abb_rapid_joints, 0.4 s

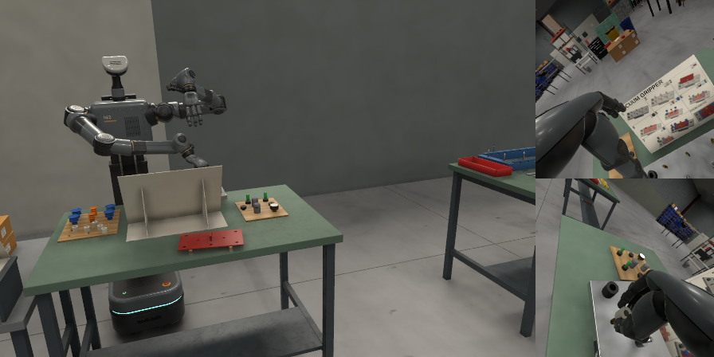R joints 73 -10 -86 80 34 -65 71, 376 347 113, 0 1 -100, 72 70 1, 16, tips 17 30 123, 25 63 125, 6 63 125, -14 43 57. L joints 18 91 15 133 86 -88 48, 476 299 426, 0 0 -100, -100 0 0, 96, tips 17 13 122, 29 -106 123, 6 -107 125, -18 -107 121. Torso joints 705. Base. Camera 2308 21 692, -90 32 -29, 34 94 -4
T_ROB_R: MoveAbsJ [73.5,-9.5,-86.2,79.8,33.7,-65.4,71.0], vmax, fine, tool0;
T_ROB_R: g_MoveTo 16.2;
T_ROB_R: Set_thumb [17.1,30.3,123.0];
T_ROB_R: Set_index [24.9,62.5,124.6];
T_ROB_R: Set_middle [5.6,63.5,124.6];
T_ROB_R: Set_ring [-13.5,42.6,56.7];
T_ROB_L: MoveAbsJ [17.7,91.4,15.5,132.9,86.1,-87.6,48.1], vmax, fine, tool0;
T_ROB_L: g_MoveTo 96.0;
T_ROB_L: Set_thumb [16.8,12.6,122.0];
T_ROB_L: Set_index [29.1,-106.0,123.5];
T_ROB_L: Set_middle [5.6,-106.9,124.6];
T_ROB_L: Set_ring [-18.0,-107.0,121.0];
Set_torso [705.4];
Set_base [0.0,0.0,0.0];

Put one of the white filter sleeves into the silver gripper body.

T_ROB_R: MoveAbsJ [76.4,-9.3,-89.4,79.2,35.7,-62.5,74.1], vmax, fine, tool0;
T_ROB_R: g_MoveTo 0.8;
T_ROB_R: Set_thumb [17.8,36.7,121.3];
T_ROB_R: Set_index [24.9,60.0,124.0];
T_ROB_R: Set_middle [5.6,59.4,122.6];
T_ROB_R: Set_ring [-13.3,41.9,57.1];
T_ROB_L: MoveAbsJ [17.7,91.4,15.5,132.9,86.1,-87.5,48.1], vmax, fine, tool0;
